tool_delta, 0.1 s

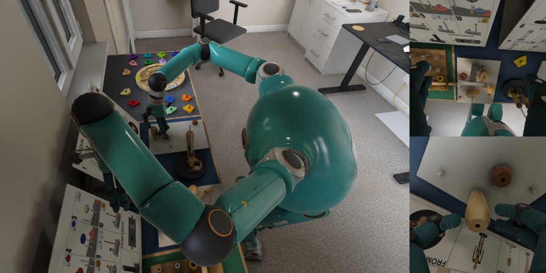R -197 763 729, -15 97 -18, 78 0 -62, 41, tips 0 -30 130, 12 29 131, -12 29 131. L -196 533 330, 0 100 0, -22 0 98, 126, tips 0 75 145, 12 -74 147, -12 -74 147. Base. Camera 822, 3 73 68, 100 -4 0

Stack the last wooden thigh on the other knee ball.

R501500504500500500501t500500500i500500500m500500500 L500500500 B500500500
